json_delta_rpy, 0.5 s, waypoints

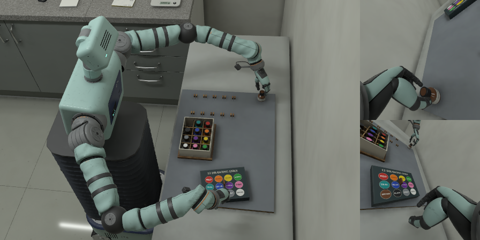R 550 -336 118, 0 0 -100, 71 71 0, 15, tips 13 20 104, 13 59 105, 6 36 62. L 685 264 69, 0 0 -100, -71 71 0, 19, tips 13 -17 104, 13 -61 106, 6 -36 62. Base. Camera 623 -1014 1482, -16 60 -78, 99 15 -9

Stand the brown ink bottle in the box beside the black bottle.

{"right": {"position": {"x": 0.0, "y": -0.2, "z": -0.2}, "grip": 0.18, "thumb": {"thumb_x": 0.0, "thumb_y": 0.0, "thumb_z": 0.5}, "index": {"index_x": -0.4, "index_y": 0.1, "index_z": 0.4}, "middle": {"middle_x": 0.0, "middle_y": 0.0, "middle_z": 0.1}}, "left": {"position": {"x": -0.2, "y": 0.6, "z": -3.4}, "thumb": {"thumb_x": 0.1, "thumb_y": -1.4, "thumb_z": 0.0}, "index": {"index_x": 0.0, "index_y": 1.9, "index_z": 0.0}, "middle": {"middle_x": 0.0, "middle_y": 0.0, "middle_z": 0.1}}, "base": {"forward": 0.0, "left": 0.1, "turn_left": 0.0}}
